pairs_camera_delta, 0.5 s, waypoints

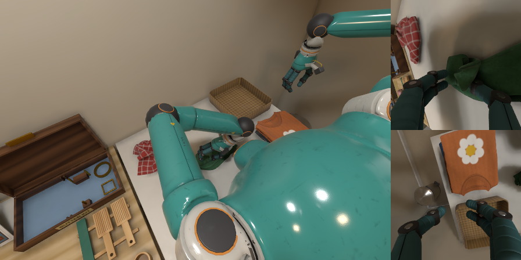R 413 -185 766, 9 61 79, -92 34 -16, 37, tips 0 -27 145, 12 27 146, -12 27 146. L 46 121 801, -55 56 62, 83 26 49, 29, tips 0 24 146, 12 -22 147, -12 -22 147. Base. Camera 1545, -8 -61 -79

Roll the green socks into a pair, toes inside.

R: position x=+0 y=+0 z=+0 rotation rx=+0.0 ry=-0.5 rz=+0.0 thumb thumb_x=+0 thumb_y=+0 thumb_z=+0 index index_x=+0 index_y=+0 index_z=+0 middle middle_x=+0 middle_y=+0 middle_z=+0 | L: position x=+15 y=-12 z=-13 grip=+4 thumb thumb_x=+0 thumb_y=+2 thumb_z=+0 index index_x=+0 index_y=-2 index_z=+0 middle middle_x=+0 middle_y=-2 middle_z=+0 | base forward=-1 left=+0 turn_left=+0.0
